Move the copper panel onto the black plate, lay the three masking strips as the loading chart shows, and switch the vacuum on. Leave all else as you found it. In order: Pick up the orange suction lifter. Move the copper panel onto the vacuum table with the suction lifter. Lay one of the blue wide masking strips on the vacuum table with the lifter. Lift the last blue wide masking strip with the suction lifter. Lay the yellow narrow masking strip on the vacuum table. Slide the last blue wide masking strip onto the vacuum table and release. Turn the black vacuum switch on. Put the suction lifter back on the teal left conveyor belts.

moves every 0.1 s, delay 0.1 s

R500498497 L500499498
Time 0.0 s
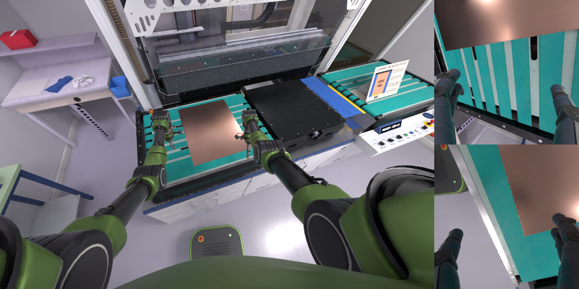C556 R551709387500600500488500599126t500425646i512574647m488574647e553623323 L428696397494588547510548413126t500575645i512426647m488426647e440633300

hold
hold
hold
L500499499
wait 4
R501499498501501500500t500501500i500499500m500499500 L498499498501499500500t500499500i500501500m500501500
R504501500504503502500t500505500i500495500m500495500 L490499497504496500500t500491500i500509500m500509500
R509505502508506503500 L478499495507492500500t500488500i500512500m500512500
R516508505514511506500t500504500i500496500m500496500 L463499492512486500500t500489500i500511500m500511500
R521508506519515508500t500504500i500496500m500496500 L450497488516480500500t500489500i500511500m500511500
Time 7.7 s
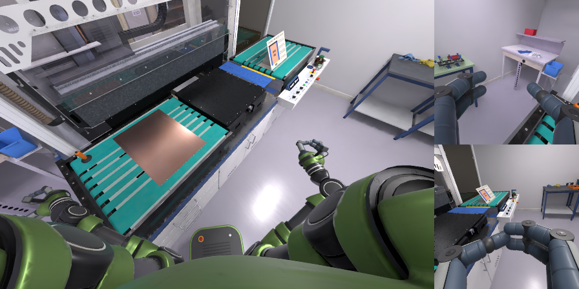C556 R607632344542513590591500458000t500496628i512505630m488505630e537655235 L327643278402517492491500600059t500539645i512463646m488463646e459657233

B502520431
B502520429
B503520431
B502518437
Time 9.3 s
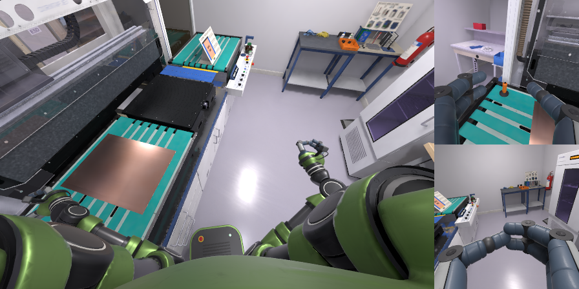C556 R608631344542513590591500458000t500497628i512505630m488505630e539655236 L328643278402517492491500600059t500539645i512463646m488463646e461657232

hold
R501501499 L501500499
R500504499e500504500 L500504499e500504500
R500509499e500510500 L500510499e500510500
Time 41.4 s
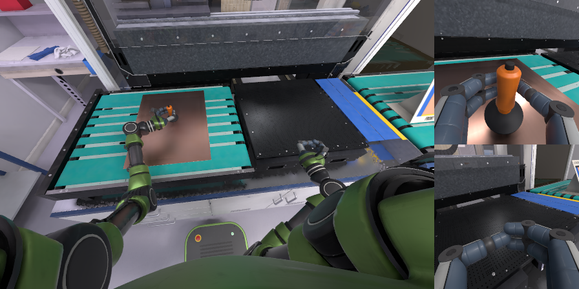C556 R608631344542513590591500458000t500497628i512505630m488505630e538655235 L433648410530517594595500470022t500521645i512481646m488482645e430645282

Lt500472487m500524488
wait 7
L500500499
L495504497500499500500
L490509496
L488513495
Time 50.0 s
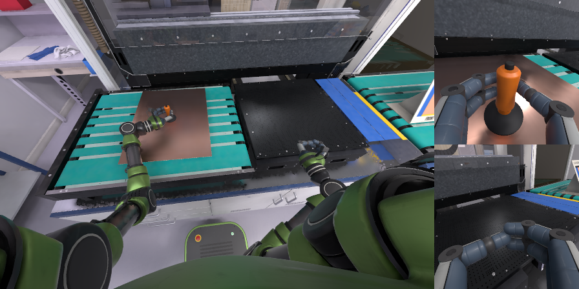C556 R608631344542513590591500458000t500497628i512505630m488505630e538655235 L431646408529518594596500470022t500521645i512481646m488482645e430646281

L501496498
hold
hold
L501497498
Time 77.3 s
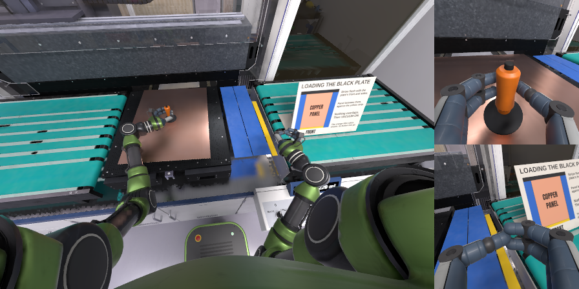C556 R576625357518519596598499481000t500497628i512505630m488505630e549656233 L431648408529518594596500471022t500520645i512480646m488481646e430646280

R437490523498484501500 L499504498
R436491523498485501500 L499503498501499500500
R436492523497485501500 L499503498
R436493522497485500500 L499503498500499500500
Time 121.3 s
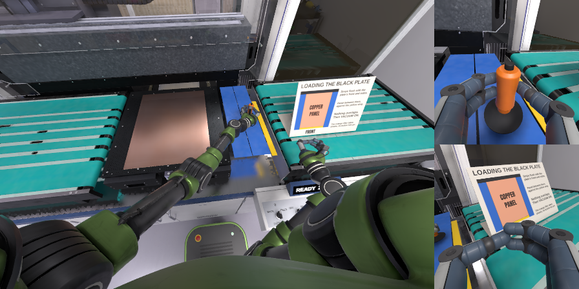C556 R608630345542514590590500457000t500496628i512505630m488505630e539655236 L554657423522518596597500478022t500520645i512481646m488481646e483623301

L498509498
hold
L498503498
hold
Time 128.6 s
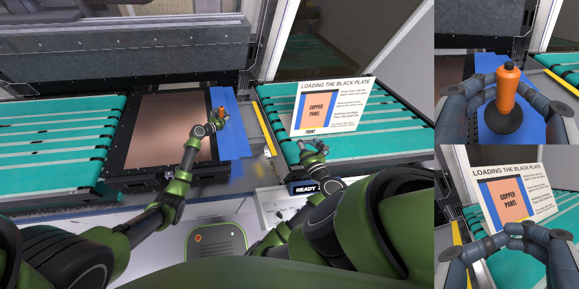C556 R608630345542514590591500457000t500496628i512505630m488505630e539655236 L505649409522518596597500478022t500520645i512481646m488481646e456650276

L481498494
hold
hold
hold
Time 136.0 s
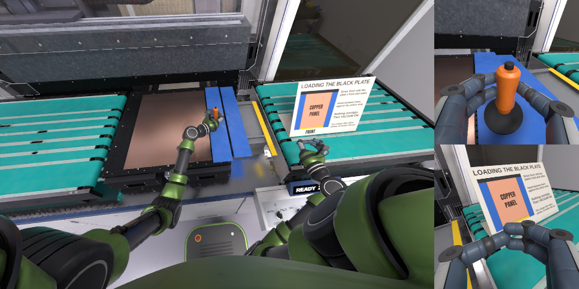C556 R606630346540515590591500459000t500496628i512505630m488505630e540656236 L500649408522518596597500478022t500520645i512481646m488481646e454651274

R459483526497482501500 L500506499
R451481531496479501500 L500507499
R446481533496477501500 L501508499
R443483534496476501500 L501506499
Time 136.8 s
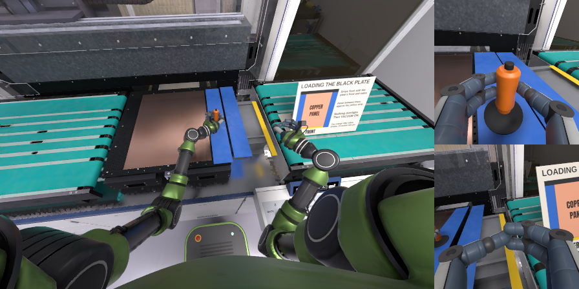C556 R573620366496523597600500504000t500496628i512505630m488505630e559658254 L501654408522518596597500478022t500520645i512481646m488481646e454651274

R439493534496474499500 L499504498
R438496534496475499500 L499504498
R438498534496475499500 L499505498
R437500533496475499500 L500504499
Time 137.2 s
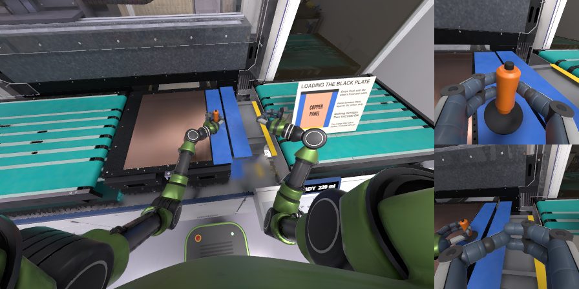C556 R552619378469527591595500532000t500496628i512505630m488505630e563656270 L500655408522518596597500478022t500520645i512481646m488481646e454651273

R437502532496475498500 L499503499
R437505531496475497500
R437507531496476497500
R440509529496477497500
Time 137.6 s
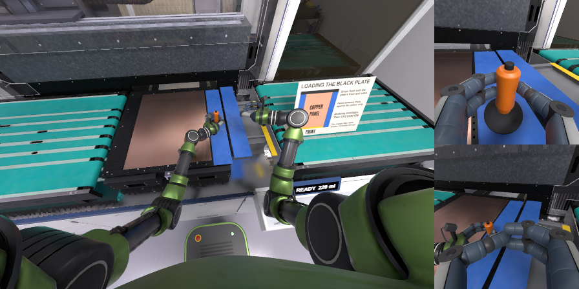C556 R531620388446532578582500557000t500496628i512505630m488505630e563650287 L500657408522518596598500478022t500520645i512481646m488481646e454651273

R444509526497479498500
R454508520498482498500
R465507515498487498500
R479504508499492499500
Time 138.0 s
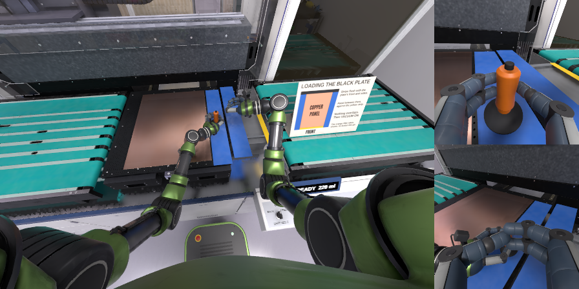C556 R513624397430536562567500575000t500496628i512505630m488505630e559644300 L501657407522518596597500478022t500520645i512481646m488481646e454651273

hold
R496500500
hold
hold
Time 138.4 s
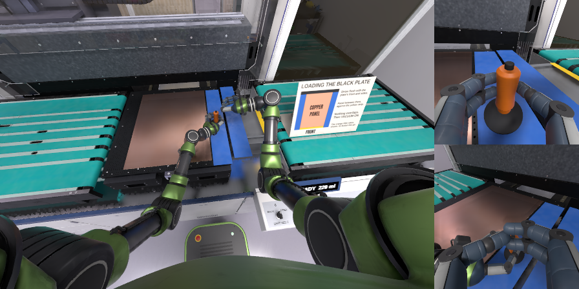C556 R510625398428537558563500578000t500496628i512505630m488505630e558642302 L500657407522518596597500478022t500520645i512481646m488481646e454651273

L500499499
hold
hold
R501499499
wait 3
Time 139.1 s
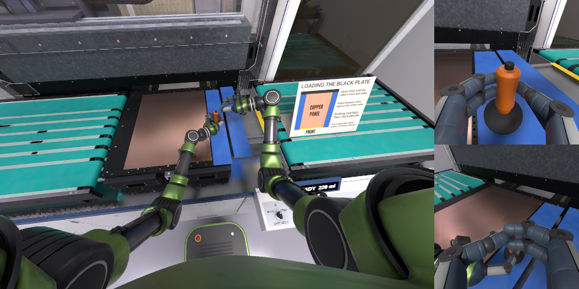C556 R510625398428537558563500578000t500496628i512505630m488505630e559642302 L501657408522518596597500478022t500520645i512481646m488481646e454651273

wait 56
R494505502 L498499499
R488511506 L497499498
R479520512 L495499498
R473526516500500499500 L494499499
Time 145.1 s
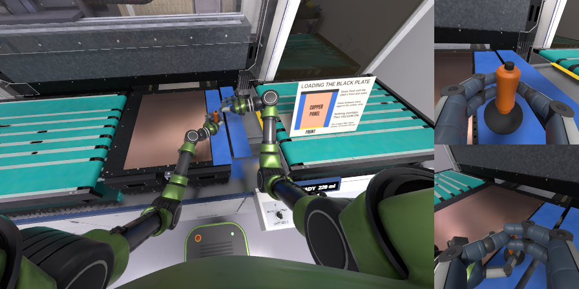C556 R507628400428537558563500578000t500496628i512505630m488505630e557642302 L500657407522518596597500478022t500520645i512481646m488481646e454651273

R470529517 L494499499
R471529517 L495498499
R475525514
R481519511
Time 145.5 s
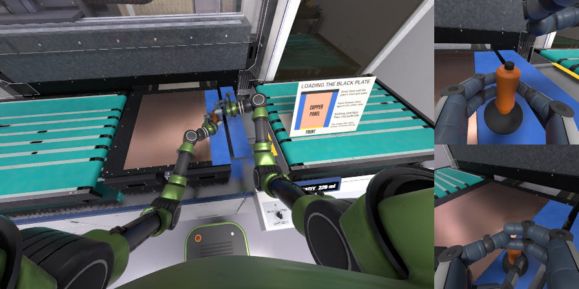C556 R498637406428538558563500578000t500496628i512505630m488505630e554641304 L499657407522518596597500478022t500520645i512481646m488481646e454651272

R488511506 L499499498
hold
hold
hold
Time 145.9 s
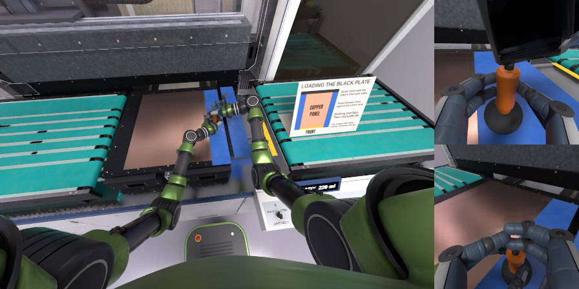C556 R495640408428538558563500578000t500496628i512505630m488505630e552640305 L498657407522518596597500478022t500520645i512481646m488481646e453651272

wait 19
R500503499
R500507499
R500511498 L499498499
R499511498
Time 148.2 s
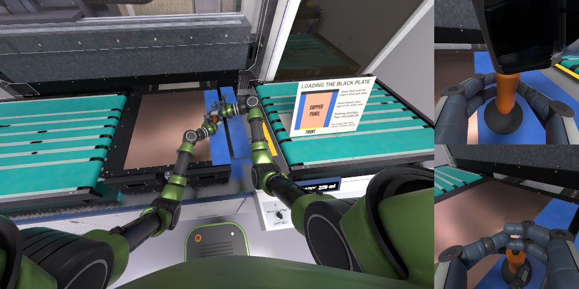C556 R495642408428538558563500578000t500496628i512505630m488505630e552640305 L498657407522518596597500478022t500520645i512481646m488481646e453651272

R499511499
R499510499
R499509499
R500506499
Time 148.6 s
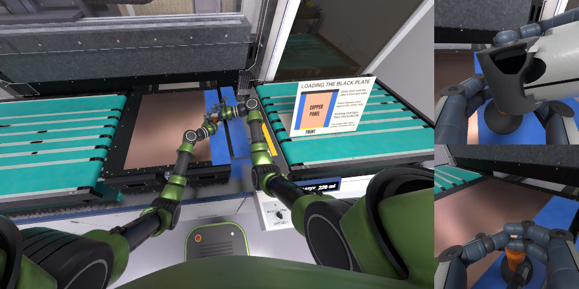C556 R495645408428537558563500578000t500496628i512505630m488504630e552641305 L498657407522518596597500478022t500520645i512481646m488481646e453651273

R500504499 L499496499
R499503499 L499494499
R499499499 L499490499
R499495498 L499487499
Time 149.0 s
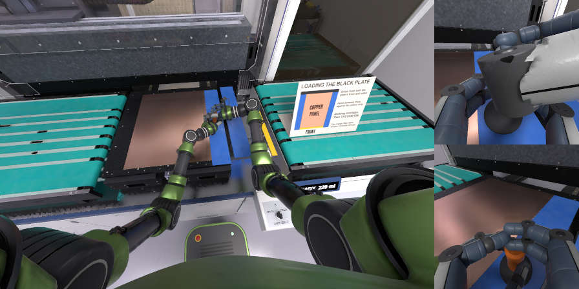C556 R495645408428538558563500578000t500496628i512505630m488504629e552640305 L498656407522518596597500478022t500520645i512481646m488481646e453651272

R500486498m500501501 L500483499
R500479498 L500482499
R502472497 L500483499
R504467496 L500487498
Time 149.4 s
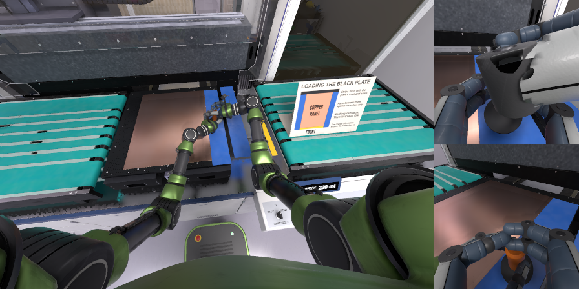C556 R495638408428538558563500578000t500496628i512505630m488505630e552640306 L498651408522517596598500478022t500520645i512481646m488481646e454651273

R508461492 L500491498
R511456489 L500495498
R516458486
R519465484
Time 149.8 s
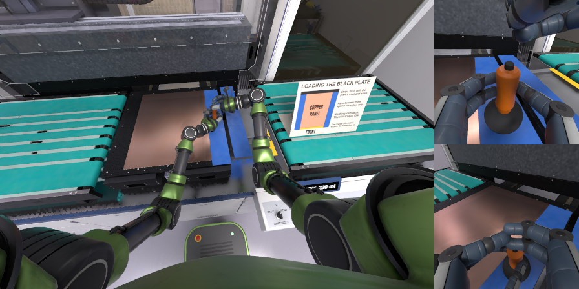C556 R498626405428538558563500578000t500496628i512505630m488505630e554639307 L498649407522517596597500478022t500520645i512481646m488481646e454651273

R518474484
R514482486
R509489491
hold
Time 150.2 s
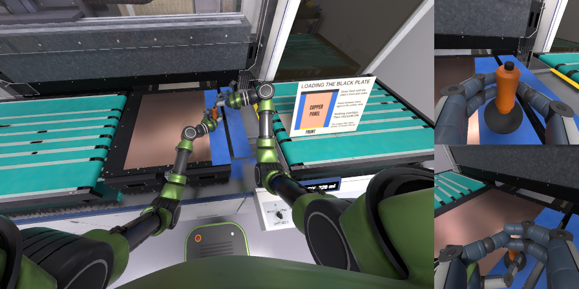C556 R503619401428538558563500578000t500496628i512505630m488505630e556639306 L498649407522518596597500478022t500520645i512481646m488481646e454651273

hold
hold
hold
hold
hold
hold
hold
hold
hold
hold
hold
hold
hold
hold
hold
hold
hold
hold
hold
hold
Lt500471486m500524490
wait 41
R509499494501503501500 L507499504
R519499489501507501500 L516500509
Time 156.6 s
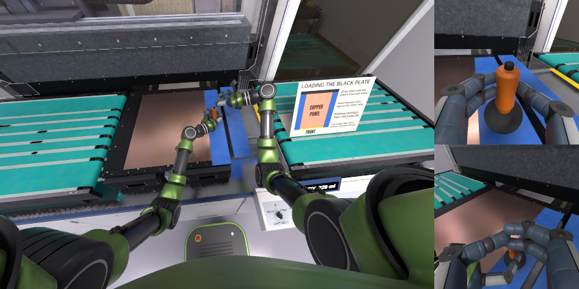C556 R504619401428538558563500578000t500496628i512505630m488505630e556640306 L498649407522518596597500478022t500520645i512481646m488481646e454651273

R534499482502512502500 L528500516500501500500
R545499477502516502500 L537500521500502500500
R553500472503518503500 L544500526500503500500
R557500470503520503500 L549501529500504500500
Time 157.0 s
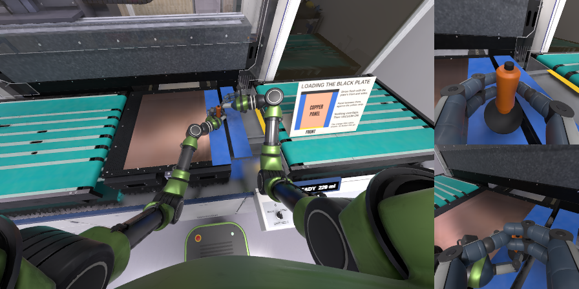C556 R515618396436535568573500568000t500496628i512505630m488505630e560647295 L508650413523518596597500476022t500520645i512481646m488481646e458646281

R559501468504521503500 L548501528
R559502468504522503500 L543500526500503501500
R559503467504522502500 L535500520
R558503466504522502500 L525499515500502500500
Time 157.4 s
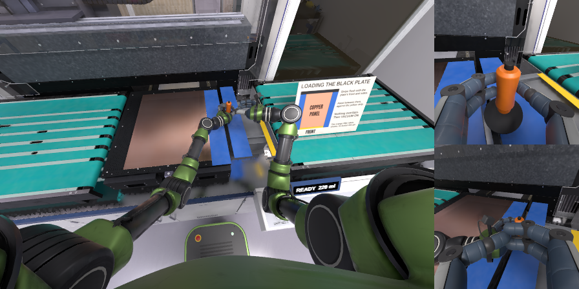C556 R535619386453530583587500549000t500496628i512505630m488505630e563654278 L523650423526517595596500473022t500520645i512481646m488481646e465637293

R557504466504522501500 L515500508
R557505465504522501500 L506499503
R556506465504522501500
R556507465504522501500
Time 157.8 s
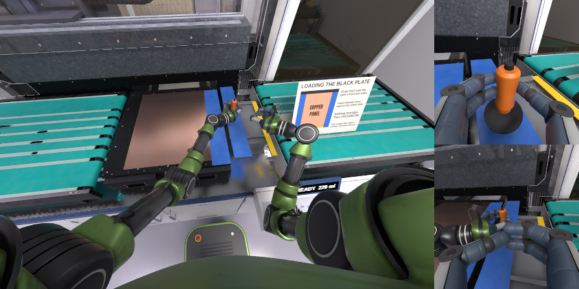C556 R555621376474526593596500526000t500496628i512505630m488505630e561657261 L528651426528517594596500472022t500520645i512481646m488481646e467634297

R556508465504522500500
R556508465504522500500
R556509464504523500500
R555510464504523500500
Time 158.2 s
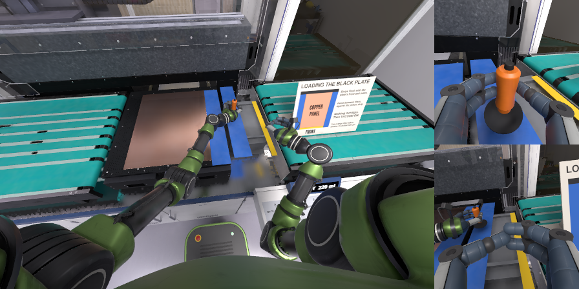C556 R575623365498521598600501502000t500496628i512505630m488505630e554658247 L528650426528518594596500472022t500520645i512481646m488481646e467634297

R555511464504523499500
R554511464504523499500
R551512465504522499500
R547512468503520499500
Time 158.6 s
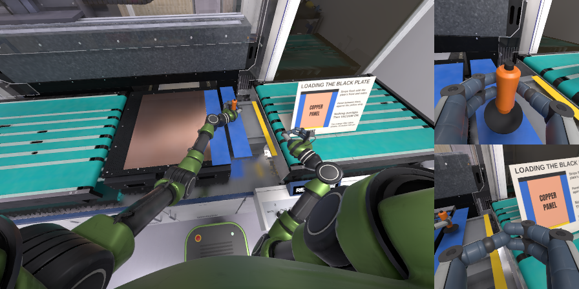C556 R594627354523517596597501477000t500496628i512505630m488505630e545657238 L528651427528518594596500472022t500520645i512481646m488481646e467634297

R538510474502517498500
R529507480502513499500
R517504487501508499500
hold
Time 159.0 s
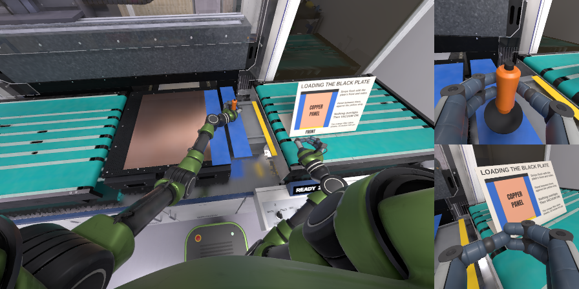C556 R607630345540514591592501460000t500496628i512505630m488505630e539655236 L528651427528518594596500472022t500520645i512481646m488481646e467634297

hold
hold
hold
hold
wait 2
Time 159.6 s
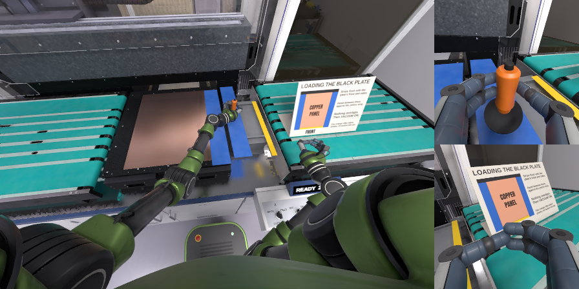C556 R608631345542514590591500458000t500496628i512505630m488505630e539655236 L528651427528518594596500472022t500520645i512481646m488481646e467634297

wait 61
L500503499
L500507499
L500511498
L499512498
L499512498
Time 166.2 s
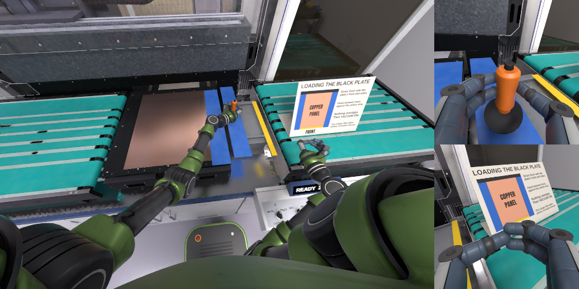C556 R608631345542514590591500458000t500496628i512505630m488505630e539655236 L528653427528518594596500472022t500520645i512481646m488481646e468634297

L499512498
L499511499
L499511499501501500500
hold
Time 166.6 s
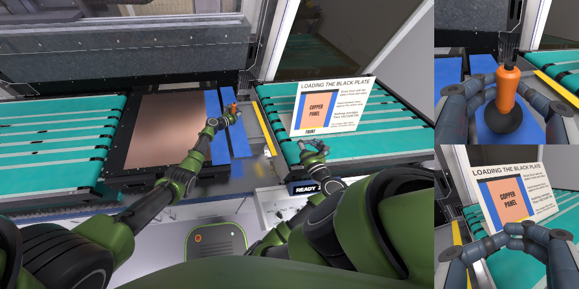C556 R608631345542514590591500458000t500496628i512505630m488505630e539655236 L528658426528517594596500472022t500520645i512481646m488481646e468633298

hold
L499503498
R499500500
hold
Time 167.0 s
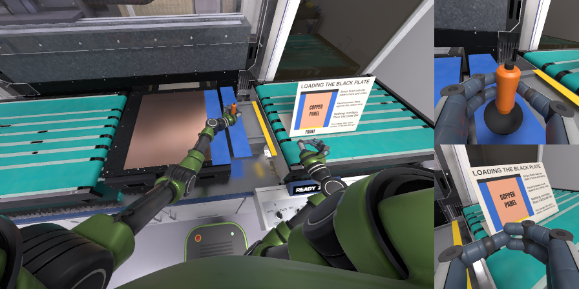C556 R608631345542514590591500458000t500496628i512505630m488505630e539655236 L528658427529516594596500471022t500520645i512481646m488481646e468632299

hold
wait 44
R498500503499498493500t500498500i500502500m500501500 L499499498
R497501508497496486500t500489502i500510501m500510501 L499495498
R494503515494493476500t500479501i500514500m500514500 L499490498
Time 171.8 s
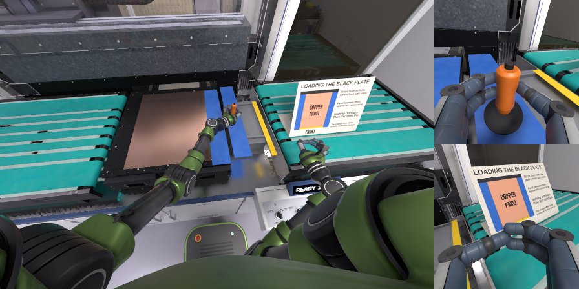C556 R608631346541512590591494459000t500494629i512507630m488507630e540656236 L528658427529517594596500471022t500520645i512481646m488481646e468633299

R492504520492491469500t500480501i500519500m500519500 L499484498
R490505523491489463500t500484500i500516500m500516500 L497477498
R488505524490486461500 L493475497500500500500
R487506525490484460500i500505500m500505500 L481479495
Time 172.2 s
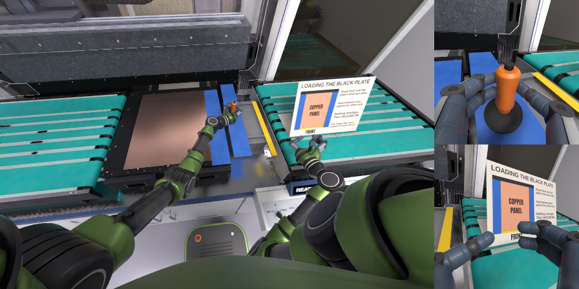C556 R605633353534506594585456472036t500473630i512526631m488526631e546657239 L528652426529517594596500471022t500520645i512481646m488481646e467634297

R486506526489483460500 L467486492
R484507526490481460500 L453493489
R483507526489480461500 L443496487
R483508526489478461500 L436498486
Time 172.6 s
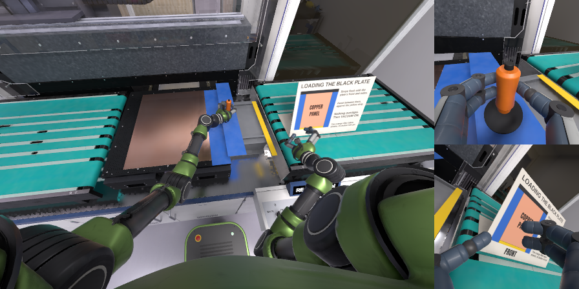C556 R599635362516505599560420495039t500471630i512527631m488527631e553658246 L515649423529518594596500471022t500520645i512481646m488481646e461640292

R483508525489477462500 L433498485
R482510525489476463500 L432498484
R481510525488475464500 L432498484
R481510524487475465500 L431498484
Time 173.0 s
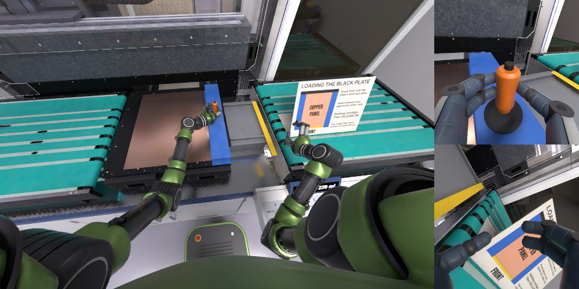C556 R593639371494515599519403516039t500471630i512527631m488527631e561658256 L493649418529517594596500471022t500520645i512481646m488481646e452645285

R481510523487474465500 L431499485
R481510522487473466500 L431499485
R480511522486472467500 L431499485
R480510521485472468500 L431499485
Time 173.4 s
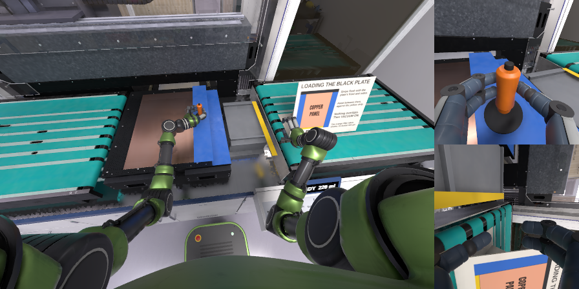C556 R586644380473539588468410530039t500471630i512527631m488527631e566656269 L468649413529517594596500471022t500520645i512481646m488481646e444648280

R480510521484472468500 L431499484
R481510520482472469500 L431498484
R481510519481472470500 L431498484
R481509518480471471500 L432499485
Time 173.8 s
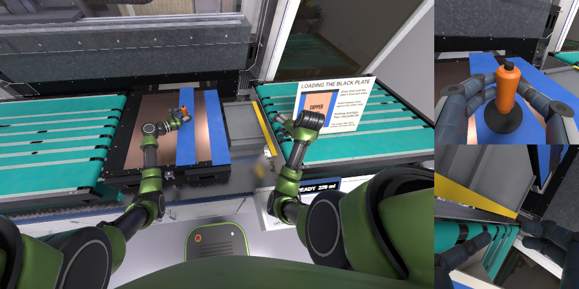C556 R580648385466562570434431530039t500471630i512527631m488527631e567651284 L448649409529517594596500471022t500520645i512481646m488481646e437648278

R480509517480471471500 L432499485
R480508517479472471500 L433498485
R480507516477472472500 L435498485
R480506516476473473500 L441499486500500500500
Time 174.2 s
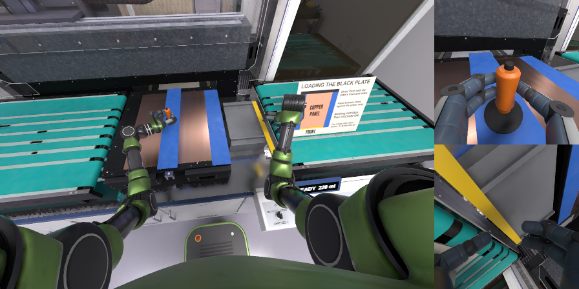C556 R574651391472586542409462516039t500471630i512527631m488527631e564644299 L426649404529517594596500471022t500520645i512481646m488481646e429647278

R480506516475474473500 L449498488
R483509519474475474500 L460498491
R488513522476478476500 L471499493
R501522527482485483500 L482498495
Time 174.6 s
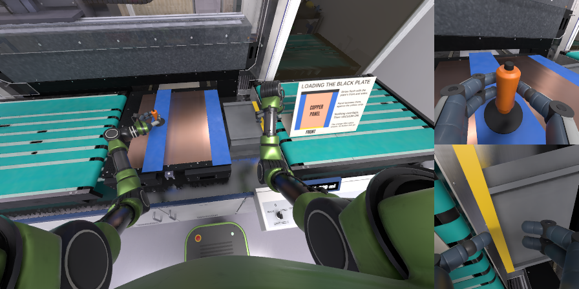C556 R569655396492599509400493495039t500471630i512527631m488527631e557635312 L411649401529517594596500471022t500520645i512481646m488481646e423645279

R514529530
R520530527497496497500
R519525521
R512515512
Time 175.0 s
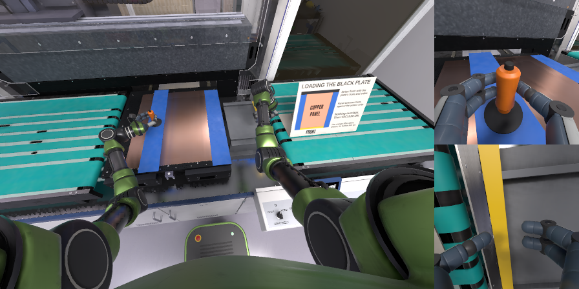C556 R574664405500600499401500487039t500471630i512527631m488527631e557628319 L409649400529517594596500471022t500520645i512481646m488481646e422644279

hold
R502502501501501500500
hold
hold
